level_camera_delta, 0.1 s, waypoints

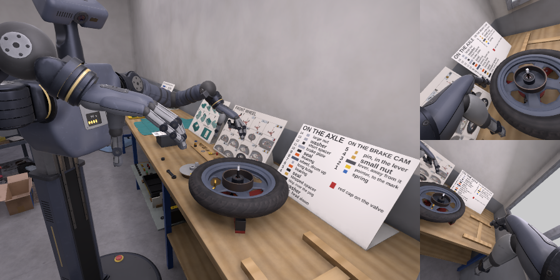R -108 156 382, 25 97 7, 93 -26 27, 96, tips 15 -11 124, 21 103 125, 4 105 126, -13 105 122, -28 103 103. L 88 307 924, -1 99 -17, -96 4 29, 96, tips 15 13 123, 24 -105 124, 6 -106 125, -10 -40 66, -21 -39 59. Base. Camera 523, 1 34 94, 100 -2 0

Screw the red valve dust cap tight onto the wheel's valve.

R500500500499499500500t500500500i500502500m500501500r500501500l500500500 L507523551507471504500t500500500i500500500m500501500r500499499l501500499 B500500500
